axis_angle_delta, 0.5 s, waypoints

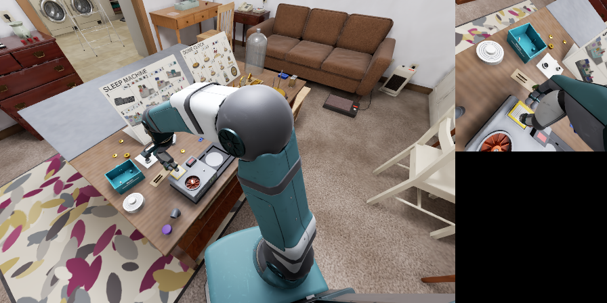R 429 275 95, -34 -33 -88, 66 59 -47, 22, tips 15 28 124, 21 65 126, 4 65 125. Base. Head -13 51. Camera 15 156 652, 62 -14 -77, -23 -97 0

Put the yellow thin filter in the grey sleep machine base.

position: -0.2 -0.3 -1.2; rotation: 0.97 -0.23 0.09 0.1; gripper: 2.1; thumb: 0.0 0.0 0.0
base: 0.0 0.0 0.0
